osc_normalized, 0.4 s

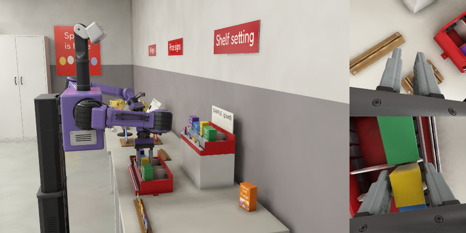R 328 -14 113, -1 -31 -95, -100 2 0, 50. L 402 432 249, 49 -50 -71, -71 -70 0, 20. Base. Camera 104 -1560 628, 23 96 -18, 97 -24 0

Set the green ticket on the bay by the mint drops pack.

[0.036, -0.033, 0.257, -0.066, 0.003, 0.239, -0.06, 0.000, 0.000, 0.000, 0.000, 0.000, 0.000, 0.56, 0.000, 0.000, 0.000]
